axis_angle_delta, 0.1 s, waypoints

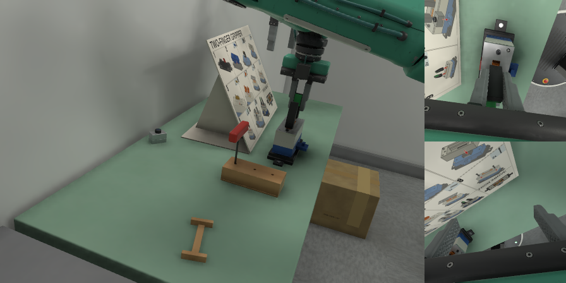R 658 -126 1029, 0 0 -100, 0 -100 0, 110. L 467 61 926, 1 1 -100, -94 -34 -1, 19. Camera 27 927 1217, 58 -71 -41, -74 -67 12

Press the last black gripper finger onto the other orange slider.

right position: 0.0 0.0 0.0; rotation: -0.47 -0.85 -0.23 0.2
left position: 0.1 -0.1 -0.4; rotation: 0.06 -0.87 -0.49 0.1; gripper: 0.0
